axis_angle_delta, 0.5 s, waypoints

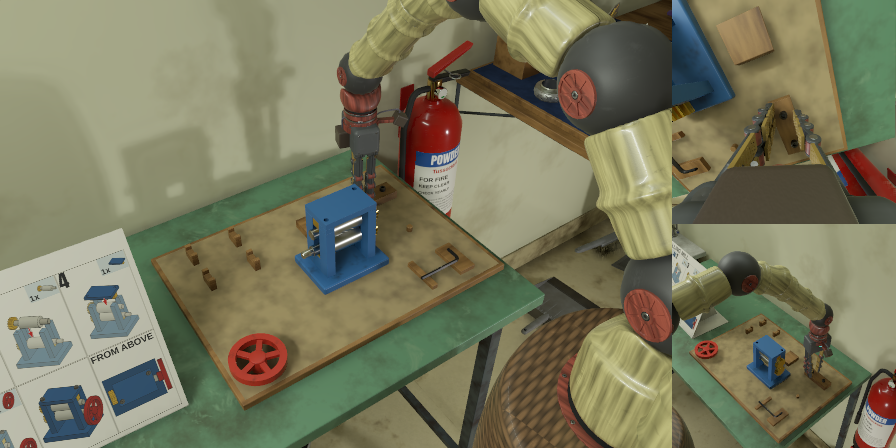R 702 -202 54, 0 -1 -100, 89 -46 1, 30. Base. Camera -43 548 880, 56 -51 -65, -69 -73 -2

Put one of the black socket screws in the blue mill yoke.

position: 0.0 0.0 0.0; rotation: 0.61 0.49 -0.62 0.7; gripper: 0.0
base: 0.1 0.0 0.0
